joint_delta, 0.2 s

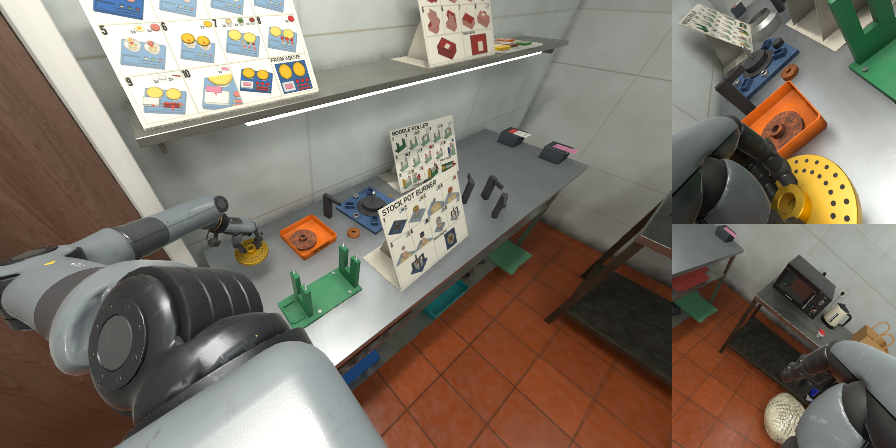R joints 45 99 -13 100 -85 83 -159, 511 -328 586, 0 0 -100, 100 0 0, 96, tips 17 -13 122, 29 106 123, 6 107 125, -18 107 121. L joints -53 57 32 87 103 -41 -49, 200 700 129, -1 2 -100, -100 -8 1, 23, tips 16 -26 123, 25 -67 125, 6 -65 124, -14 -43 56. Torso joints 857. Base. Head 54 43. Camera 99 70 768, 43 60 -68, 81 -58 0

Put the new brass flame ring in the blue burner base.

R498501501500501498499500t500500500 L489514534533523437455485t505468487i498519493m500515493r500500500 B500500500
